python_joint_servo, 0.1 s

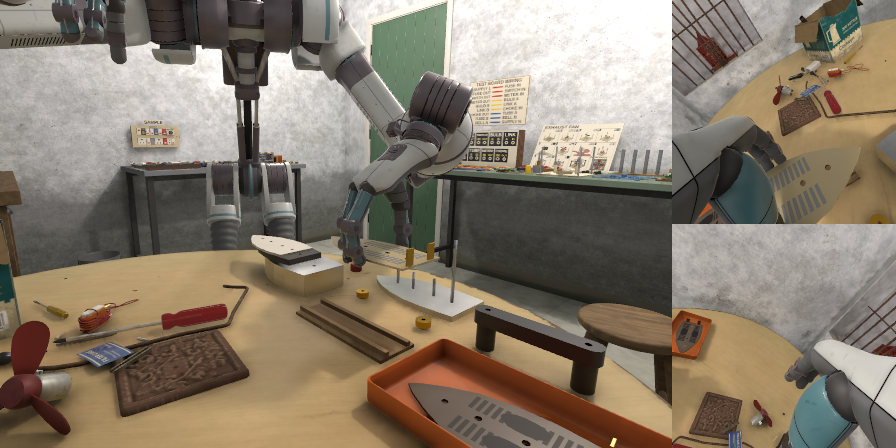R joints 82 58 -52 131 -126 93 -119, 613 -212 422, 0 0 -100, 100 0 0, 119, tips 21 -14 152, 30 130 154, 6 130 155. L joints 43 31 -23 100 60 -79 -37, 672 163 129, 0 0 -100, -44 90 0, 92, tips 22 -2 153, 30 -113 154, 6 -115 154. Torso joints 502. Base. Camera 1236 -54 291, -95 25 -21, 25 97 0
right.servo_j([1.426, 1.019, -0.910, 2.286, -2.203, 1.616, -2.085])
right.gripper.move(0.119)
right.move_thumb(0.021, -0.014, 0.152)
right.move_index(0.030, 0.130, 0.154)
right.move_middle(0.006, 0.130, 0.155)
left.servo_j([0.750, 0.533, -0.394, 1.745, 1.048, -1.371, -0.642])
left.gripper.move(0.092)
left.move_thumb(0.022, -0.002, 0.153)
left.move_index(0.030, -0.113, 0.154)
left.move_middle(0.006, -0.115, 0.154)
torso.move(0.502)
base.move(0.000, 0.000, 0.000)

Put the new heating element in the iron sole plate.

left.servo_j([0.697, 0.607, -0.336, 1.806, 1.109, -1.384, -0.645])
left.gripper.move(0.077)
left.move_thumb(0.022, -0.014, 0.154)
left.move_index(0.030, -0.106, 0.155)
left.move_middle(0.006, -0.111, 0.154)
